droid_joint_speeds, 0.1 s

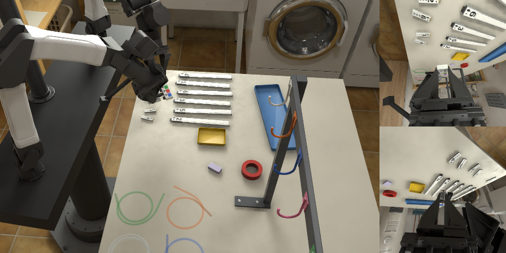R joints 43 7 113 26 92 14, 345 -26 125, 43 35 -83, -51 86 10, 11. L joints 35 -1 122 22 77 -22, 353 69 135, 36 -52 -77, 86 50 6, 23. Camera 605 -838 961, -11 65 -75, 99 17 0

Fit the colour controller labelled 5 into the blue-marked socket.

[0.00, 0.02, -0.01, -0.01, 0.00, -0.02, 0.99, 0.00, 0.00, 0.01, 0.00, -0.02, 0.01, 0.83]
